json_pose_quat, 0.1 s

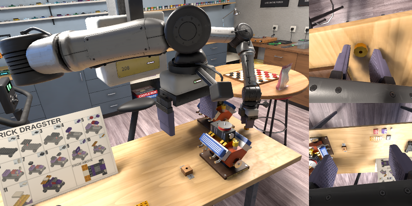R 603 -148 432, 0 0 -100, 0 -100 0, 94. L 314 484 37, 0 0 -100, 89 -46 0, 36. Base. Camera 889 -380 645, -79 43 -43, 51 85 -8
{"right": {"position": [0.603, -0.148, 0.432], "rotation": [0.000, -1.000, 0.000, 0.000], "gripper": 0.094}, "left": {"position": [0.314, 0.484, 0.037], "rotation": [0.000, 0.854, 0.520, 0.000], "gripper": 0.036}, "base": [0.000, 0.000, 0.000]}

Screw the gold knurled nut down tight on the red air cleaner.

{"left": {"position": [0.314, 0.483, 0.024]}}
